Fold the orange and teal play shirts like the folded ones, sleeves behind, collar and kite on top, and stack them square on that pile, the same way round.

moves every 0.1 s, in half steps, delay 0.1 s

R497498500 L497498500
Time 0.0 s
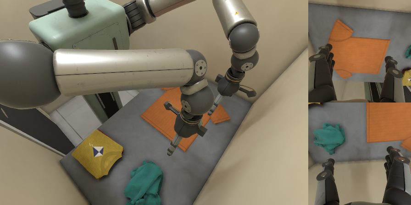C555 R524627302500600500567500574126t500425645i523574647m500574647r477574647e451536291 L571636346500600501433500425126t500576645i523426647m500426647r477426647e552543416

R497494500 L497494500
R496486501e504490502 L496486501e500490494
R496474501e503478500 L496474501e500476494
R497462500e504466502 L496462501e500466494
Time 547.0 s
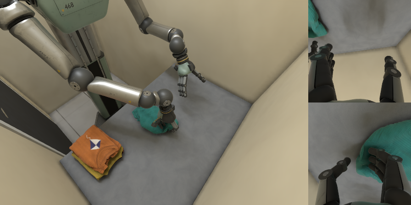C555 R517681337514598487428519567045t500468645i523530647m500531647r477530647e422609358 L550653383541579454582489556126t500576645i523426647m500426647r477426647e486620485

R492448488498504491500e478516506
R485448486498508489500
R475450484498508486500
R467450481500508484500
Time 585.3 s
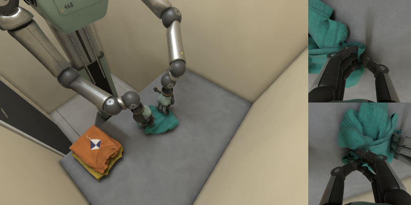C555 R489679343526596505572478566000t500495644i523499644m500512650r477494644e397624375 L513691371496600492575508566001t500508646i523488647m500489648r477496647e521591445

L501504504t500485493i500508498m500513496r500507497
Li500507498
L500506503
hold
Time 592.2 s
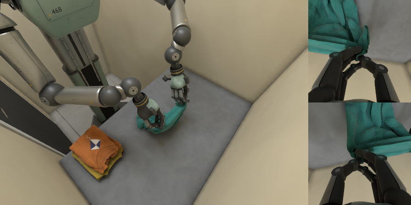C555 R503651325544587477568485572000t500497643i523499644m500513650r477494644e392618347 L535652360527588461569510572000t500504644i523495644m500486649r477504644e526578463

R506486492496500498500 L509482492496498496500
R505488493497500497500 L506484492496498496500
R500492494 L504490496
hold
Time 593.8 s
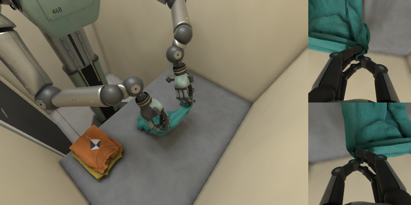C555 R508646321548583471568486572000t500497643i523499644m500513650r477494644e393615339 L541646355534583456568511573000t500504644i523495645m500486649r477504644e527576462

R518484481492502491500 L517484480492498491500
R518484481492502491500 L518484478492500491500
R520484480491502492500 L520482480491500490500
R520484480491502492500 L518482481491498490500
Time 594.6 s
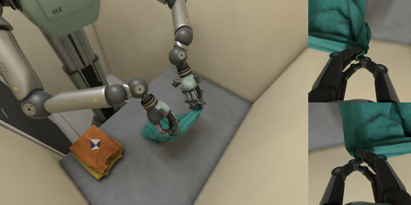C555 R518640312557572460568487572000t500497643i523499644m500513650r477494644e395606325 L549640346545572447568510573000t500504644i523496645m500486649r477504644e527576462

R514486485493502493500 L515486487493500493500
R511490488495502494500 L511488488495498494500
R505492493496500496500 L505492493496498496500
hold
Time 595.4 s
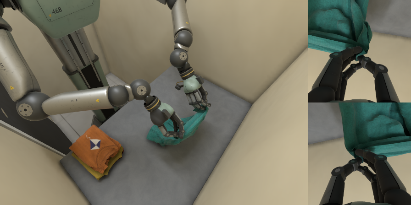C555 R521637309561566456568486572000t500497643i523499644m500513650r477494644e397602321 L553637342550566444568510573000t500504644i523496645m500486649r477504644e527576461

Le486528502
Le474552507
Le468560507
L497496500e467556502
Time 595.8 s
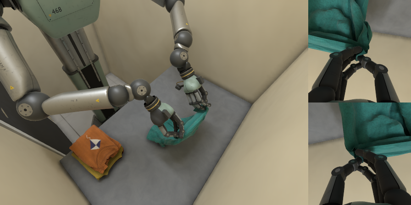C555 R522637309561566456568486572000t500497643i523499644m500513650r477494644e397602321 L553637342549567444568510573000t500504644i523496645m500486649r477504644e524581462

Le463556501
Le460554498
Le456554496
Le455552492
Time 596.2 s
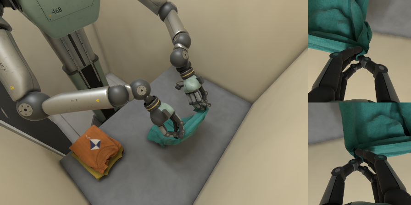C555 R522637309561566456568486572000t500497643i523499644m500513650r477494644e397602321 L553637342549567444568511573000t500504644i523496645m500486649r477504644e516593463

Le452552489
Le451548487
Le453544486
L499498501
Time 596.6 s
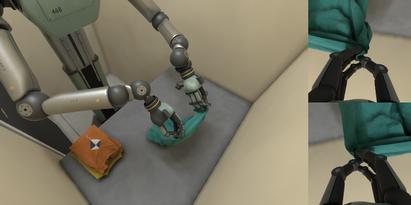C555 R522637309561566456568486572000t500497643i523499644m500513650r477494644e397602321 L553637342549567444568511573000t500504644i523496645m500486649r477504644e506604462

hold
hold
hold
hold
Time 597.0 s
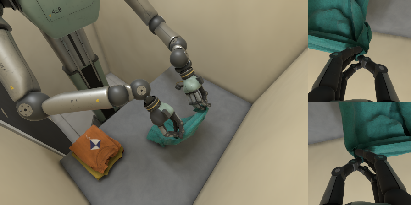C555 R522637309561566456568486572000t500497643i523499644m500513650r477494644e397602321 L553637342549567444568511573000t500504644i523496645m500486649r477504644e503607461

hold
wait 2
R496486501499500499500 L496484504499500499500
R494472505 L494470505497500497500
R493464507497502497500 L493464507499500496500
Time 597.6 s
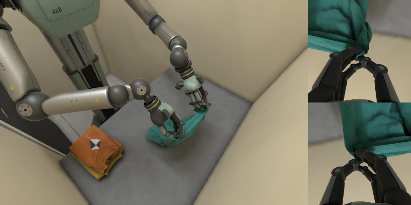C555 R521636309561566456568486572000t500497643i523499644m500513650r477494644e396602321 L553636342550566444568511573000t500504644i523496645m500486649r477504644e503607461

R491462508496502496500 L491462508499500496500
R491458505496502496500 L493458507496498496500
R491454505496500496500 L493454507496498496500
R491452505496500496500 L493452507496500496500
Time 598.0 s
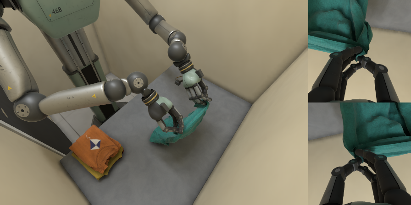C555 R520628310562563454568486572000t500497643i523499644m500513650r477494644e396601320 L552628344552564443568510573000t500504644i523496645m500486649r477504644e503607463

R491450505496502496500 L490450506496500496500e493504495
R493450507496502496500 L491450508496500496500
R491448508495502497500 L490448506495500494500
R491450508495500497500 L491448508495498494500
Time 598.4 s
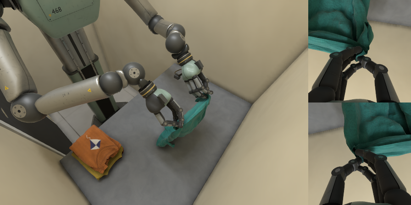C555 R519618311564560451568486572000t500497643i523499644m500513650r477494644e395599318 L550618345554560441568510572000t500504644i523496645m500486649r477504644e502607463

R493448507495500494500 L493446507496498496500
R491450505495502494500 L493450507496498496500
R491448505496502496500 L491450505495500494500
R491452505496502496500 L493452507496500496500
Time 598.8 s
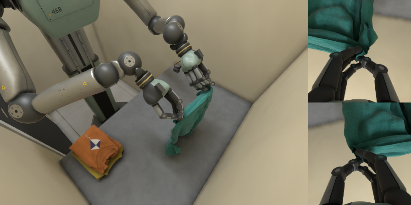C555 R518607313566555449568486572000t500497643i523499644m500513650r477494644e396597316 L549607346557556439568510573000t500504644i523496645m500486649r477504644e502608461

R493454507496502496500 L493452507496498496500
R493458504496500496500 L494454505496498496500
R494458502496500496500 L494458505496500496500
R494462502496502496500 L494462505496500496500
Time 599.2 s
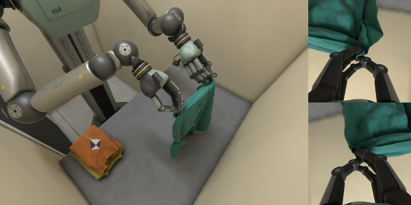C555 R517597314567552447568486572000t500497643i523499644m500513650r477494644e397596316 L548597347559552438568510573000t500504644i523496645m500486649r477504644e501608458

R496468504 L494468502
R494482502499500499500 L497480503
L497492503
R497498500
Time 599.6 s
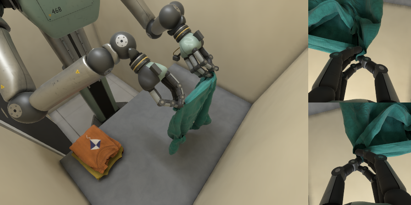C555 R516591314568550446568486572000t500498643i523499644m500513650r477494644e398595316 L547591347559550437568510572000t500504644i523496645m500486649r477504644e499610454

hold
hold
hold
hold
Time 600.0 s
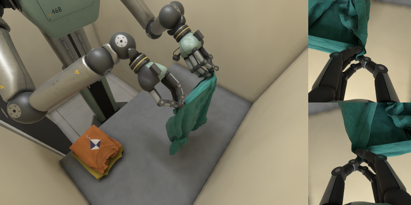C555 R516591314568550446568486572000t500498643i523499644m500513650r477494644e398595315 L547591348560550437568510572000t500504644i523496645m500486649r477504644e499610454

hold
B495500500
B485500500
B472500500
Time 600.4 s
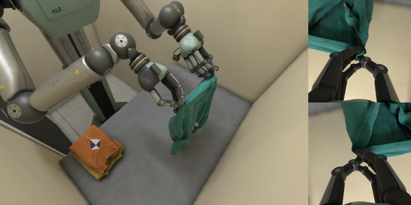C555 R516592314568550446568486572000t500498643i523499644m500513650r477494644e396595317 L547592348559550437568510572000t500504644i523496645m500486649r477504644e497610456

B461500500
B451500500
B443500500
B438500500
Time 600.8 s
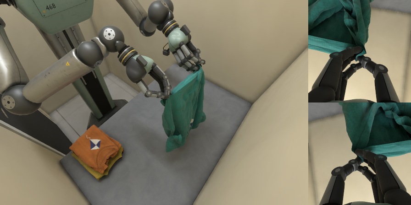C555 R504591325568549446568486572000t500498643i523499644m500513650r477494644e386595326 L535591359560550437568510572000t500504644i523496645m500486649r477504644e486610465

B437500500
B437500500
B440500500
B444500500
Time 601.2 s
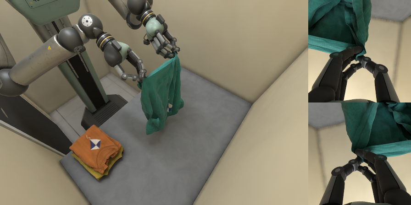C555 R484591344568549446568486572000t500498643i523499644m500513650r477494644e366595345 L515591377560550437568510572000t500504644i523496645m500486649r477504644e466610484

B451500500
B461500500
B473500500
B484500500
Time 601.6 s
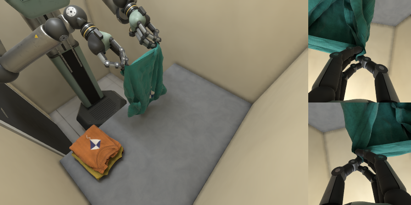C555 R467590359568549446568486572000t500498643i523499644m500513650r477494644e350595359 L499590392560550437568510572000t500504644i523496645m500486649r477504644e451610498

hold
hold
hold
hold
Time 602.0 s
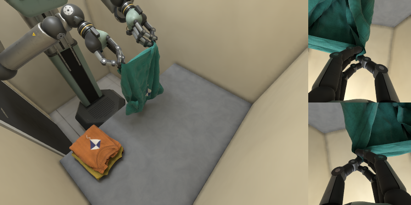C555 R466591361568550446568486572000t500498643i523499644m500513650r477494644e347595362 L497591394559550437568510572000t500504644i523496645m500486649r477504644e448609501

hold
hold
hold
hold
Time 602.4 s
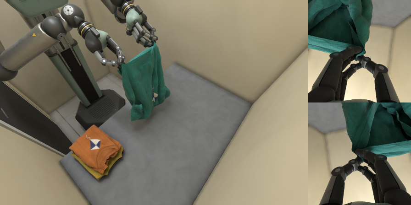C555 R465591361568549446568486572000t500498643i523499644m500513650r477494644e347595362 L496591395560550437568510572000t500504644i523496645m500486649r477504644e448610501

hold
hold
hold
hold
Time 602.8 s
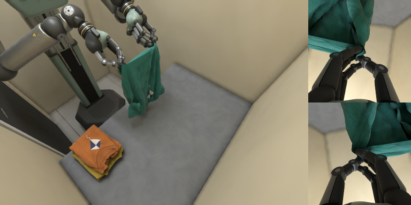C555 R465591361568550446568486572000t500498643i523499644m500513650r477494644e347595362 L497591394559550437568510572000t500504644i523496645m500486649r477504644e448610501

hold
R500508497 L500508497
R505520493501500501500 L506518492501500501500
R509526489503500503500 L512524492
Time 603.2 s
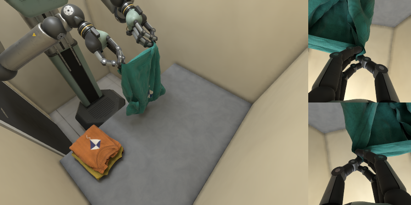C555 R465592361568550446568486572000t500498643i523499644m500513650r477494644e347595362 L496592394559550437568510572000t500504644i523496645m500486649r477504644e449609502

R510528491 L510528491501500501500
R509528489501500501500 L510530491503500503500
R511530488503498503500 L512530489
R511532485 L513530488501500501500
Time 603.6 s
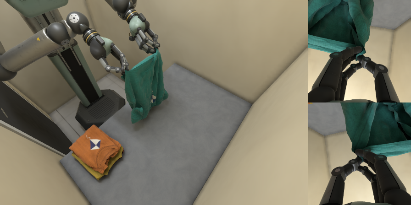C555 R468598358567552447568486572000t500498643i523499644m500513650r477494644e347595362 L499598392559552438568510573000t500504644i523496645m500486649r477504644e452607505

R514534485503500503500 L516532485503500503500
R515534484503500503500 L517532483
R517532483 L517532483501500501500
R517532480501500501500 L518532484503500503500
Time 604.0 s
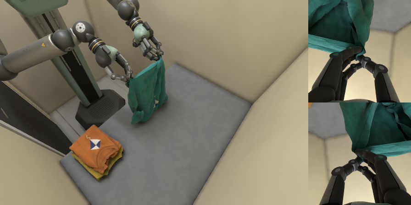C555 R472606355566554448568486572000t500498643i523499644m500513650r477494644e348595363 L503606388558554439568510573000t500504644i523496645m500486649r477504644e455604506

R517532480503500503500 L519532483
R518534481 L520532480501502501500
R520534480503500503500 L520532480501502501500
R520530480 L520530480503500503500
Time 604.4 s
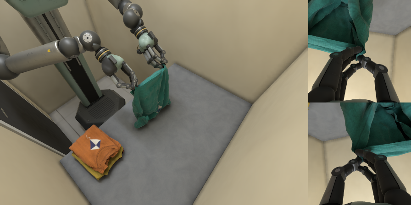C555 R476614350565556449568486572000t500498643i523499644m500513650r477494644e350595364 L508613384556556439568510572000t500504644i523496645m500486649r477504644e456603504

R520528480503498500500 L520530480
R520528477501498501500 L521528479501500501500
R518528478503500503500 L520526480501500501500
R520526480 L521524481501500501500
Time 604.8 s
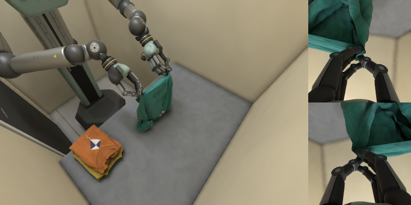C555 R482621346565558451568486572000t500498643i523499644m500513650r477494644e354594365 L513621379555558440568510573000t500504644i523496645m500486649r477504644e457601499

R520522480501500501500 L521524481503500503500
R518520481 L518522481
R515520481501500501500 L517518483501500501500
R512516484 L515516487
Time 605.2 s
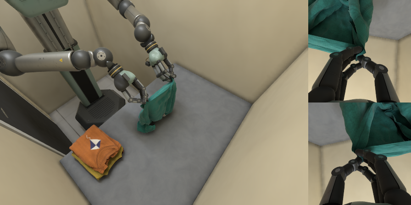C555 R486626341564560451568486572000t500498643i523499644m500513650r477494644e358593367 L518626374554560441568511573000t500504644i523496645m500486649r477504644e458600494

R512512487501500501500 L513512488
R506506492 L507506493
hold
hold
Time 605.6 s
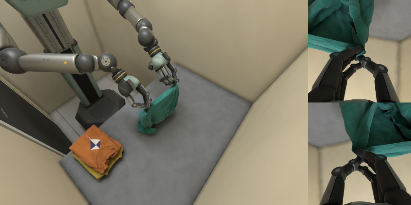C555 R490630338563561452568486572000t500498643i523499644m500513650r477494644e362591368 L521630372554561441568511573000t500504644i523496645m500486649r477504644e458598490

hold
L497496503503500500500
L499498501
L497498500500500500500
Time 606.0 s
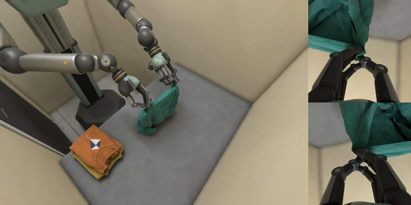C555 R489630338563561452568486572000t500498643i523499644m500513650r477494644e362591368 L521630372553561441568510573000t500504644i523496645m500486649r477504644e458598490

L497498500
hold
hold
hold
hold
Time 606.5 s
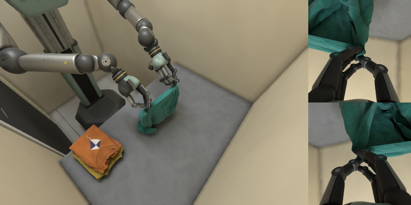C555 R489630338563561452568486572000t500498643i523499644m500513650r477494644e362591368 L521630372553561441568510573000t500504644i523496645m500486649r477504644e458598490

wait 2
B504500500
B513500500
B525500500
B533500499
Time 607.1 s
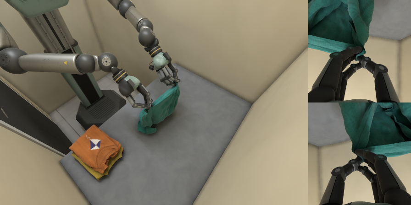C555 R491629337563561452568486572000t500498643i523499644m500513650r477494644e364591367 L523629370554561441568510573000t500504644i523496645m500486649r477504644e460598488

B535500499
B531500499
B520500500
B508500500
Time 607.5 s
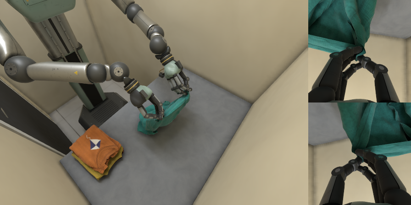C555 R503631325563562452568486572000t500498643i523499644m500513650r477494644e374591357 L535631358553562442568510572000t500504644i523496645m500486649r477504644e470598478

hold
hold
hold
hold
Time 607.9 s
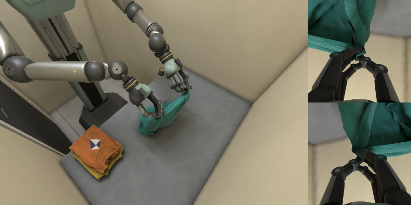C555 R501629327563561452568486572000t500498643i523499644m500513650r477494644e374592356 L533629360553561441568510572000t500504644i523496645m500486649r477504644e472598478

hold
hold
hold
hold
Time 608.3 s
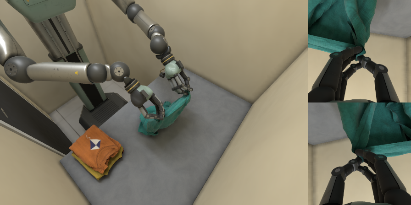C555 R503630325563561452568486572000t500498643i523499644m500513650r477494644e375591356 L534630358553561441568510572000t500504644i523496645m500486649r477504644e472598477

hold
hold
hold
R497498500 L497498500 B501500500
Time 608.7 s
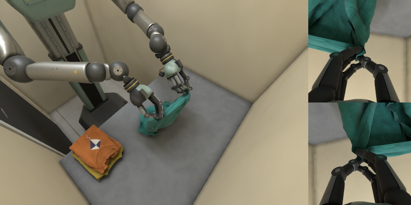C555 R502630326563561452568486572000t500498643i523499644m500513650r477494644e375591356 L534630359553561441568510572000t500504644i523496645m500486649r477504644e472598477

R493496504 L493498504 B502500500
R490498507 L490498507 B504500500
R488498508 L490498509 B505500500
R488498508 L490498509 B506501500
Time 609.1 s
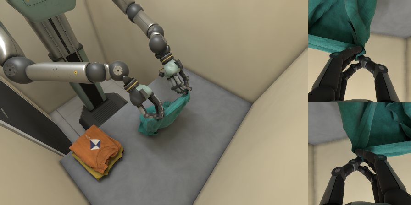C555 R502630326563561452568486572000t500498643i523499644m500513650r477494644e375592355 L534630359553561441568510572000t500504644i523496645m500486649r477504644e472599477

R488498508 L488498511 B507501500
R485498511 L487498512 B509501500
R482496513 L485498513 B510500500
R479498513 L481498512 B510501500
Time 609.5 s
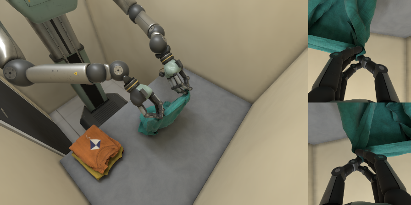C555 R503630326563561452568486572000t500498643i523499644m500513650r477494644e375593353 L534630359553561441568510572000t500504644i523496645m500486649r477504644e474600478

R478500514 L478498514 B511501500
R476498516 L478496517 B512501500
R478496517 L479498519 B513501500
R475500517 L476500519 B514501500
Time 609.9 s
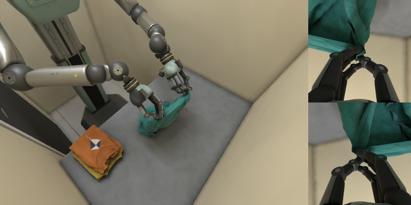C555 R502629326563561452568486572000t500498643i523499644m500513650r477494644e375595349 L534630359553561441568510572000t500504644i523496645m500486649r477504644e477601479

R473500518 L476498519 B515501500
R473498518 L473498518 B516501500
R473498518 L473498518 B516501500
R472498520 L472500523 B516501500
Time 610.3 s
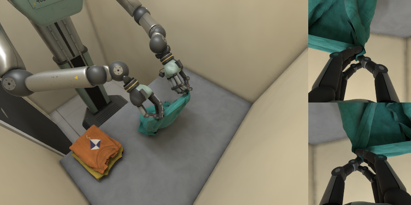C555 R502630325563561452568486572000t500498643i523499644m500513650r477494644e375597344 L534630358553561441568510572000t500504644i523496645m500486649r477504644e481603479

R471498521 L472498523 B516501500
R472496523 L471496521 B516501500
R471498521 L472498523 B517501500
R471500521 L472498523 B517502500
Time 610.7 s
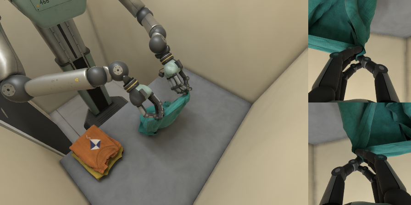C555 R502629325563561452568486572000t500498643i523499644m500513650r477494644e376599338 L534630359553561441568510572000t500504644i523496645m500486649r477504644e485605480

R472500523 L472500523 B517502500
R472498520 L473498521 B517501500
R472498523 L472498523 B517501500
R471498521 L472496520 B516501500
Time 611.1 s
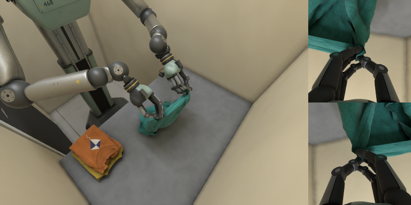C555 R503630326563561452568486572000t500498643i523499644m500513650r477494644e377600333 L534630359553561441568510572000t500504644i523496645m500486649r477504644e490606481

R472498520 L472500520 B515501500
R475496520 L475498520 B515501500
R473498518 L475498520 B515501500
R476498516 L476498519 B514501500
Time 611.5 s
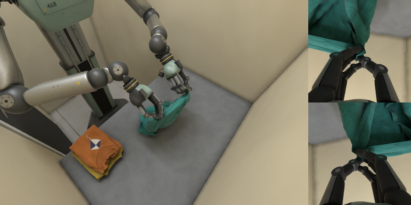C555 R502629326563561452568486572000t500498643i523499644m500513650r477494644e379600327 L533630359553561441568510572000t500504644i523496645m500486649r477504644e494606482

R478500517 L479498516 B513501500
R478500514 L479498516 B512501500
R479496516 L479498516 B512501500
R481496515 L481498515 B511501500
